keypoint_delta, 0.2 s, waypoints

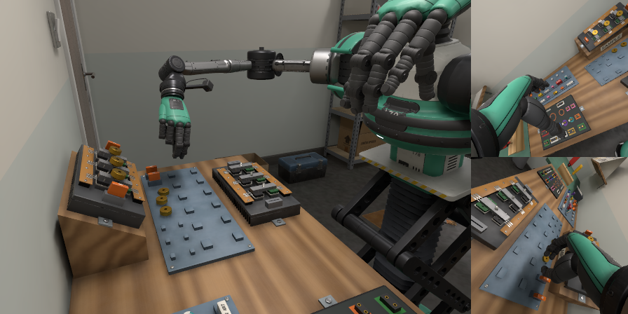R -152 287 743, -18 98 -9, 38 -1 -93, 21, tips 15 29 124, 24 64 125, 6 65 125, -10 40 66, -21 39 60. L 180 68 356, 0 100 0, 92 0 39, 96, tips 15 12 123, 21 -106 124, 4 -106 125, -13 -107 122, -28 -104 102. Base. Camera 387, 0 38 93, 100 0 0

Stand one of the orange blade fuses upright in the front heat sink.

R432509532505502496502502505t500499500i500500500m500500500r500499499l501500500 L500501499501501501501501501 B500501500
